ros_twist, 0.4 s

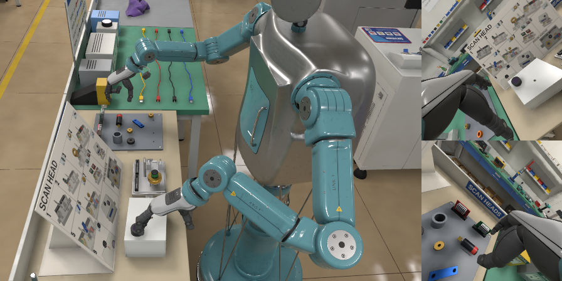R 527 -355 909, -1 0 -100, 100 -7 -1, 37, tips 15 11 124, 15 82 125, 6 44 74. L 413 313 987, 1 0 -100, -100 6 -1, 96, tips 15 12 123, 21 -106 124, 4 -107 125. Base. Camera 478 917 1775, -19 -74 -64, -98 17 9

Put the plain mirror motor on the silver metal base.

right_twist: {linear: {x: 0.007, y: -0.023, z: -0.095}, angular: {x: 0.01, y: -0.02, z: 0.01}}
right_gripper: {position: 0.037}
right_thumb: {thumb_x: 0.000, thumb_y: 0.000, thumb_z: 0.000}
right_index: {index_x: 0.000, index_y: 0.000, index_z: 0.000}
right_middle: {middle_x: 0.000, middle_y: 0.000, middle_z: 0.000}
left_twist: {linear: {x: 0.003, y: 0.004, z: 0.000}, angular: {x: 0.00, y: 0.00, z: 0.00}}
left_gripper: {position: 0.096}
left_thumb: {thumb_x: 0.000, thumb_y: 0.000, thumb_z: 0.000}
left_index: {index_x: 0.000, index_y: 0.000, index_z: 0.000}
left_middle: {middle_x: 0.000, middle_y: 0.000, middle_z: 0.000}
cmd_vel: {linear: {x: 0.000, y: 0.000}, angular: {z: 0.000}}
